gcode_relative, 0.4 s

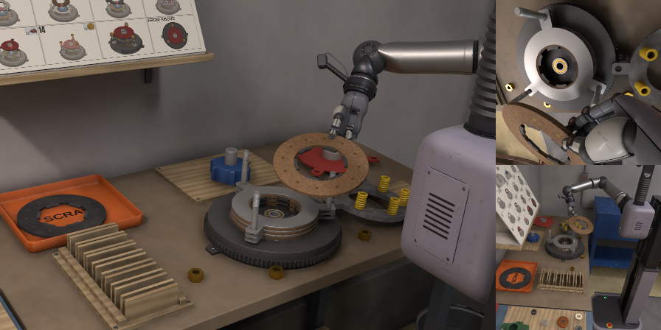R 429 -90 210, -48 87 -14, 8 -12 -99, 0, tips 12 33 104, 20 45 105, 5 46 105, -9 36 46. Base. Camera -393 772 676, 71 -57 -41, -60 -80 8

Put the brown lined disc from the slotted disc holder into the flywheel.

G91 G1 X43.0 Y1.3 Z2.5 A-0.5 B1.0 C0.1 S0.0
